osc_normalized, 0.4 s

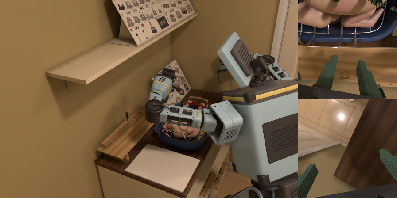R 593 -204 225, -27 -10 -96, 21 96 -16, 110. L 490 366 245, 19 9 -98, -45 90 0, 34. Base. Camera -855 936 1097, 82 -29 -49, -36 -93 -7

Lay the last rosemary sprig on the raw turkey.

[0.000, 0.000, 0.000, 0.000, 0.000, 0.000, -1.00, 0.194, 0.530, -0.037, -0.043, 0.070, 0.142, 0.38, 0.000, 0.000, 0.000]
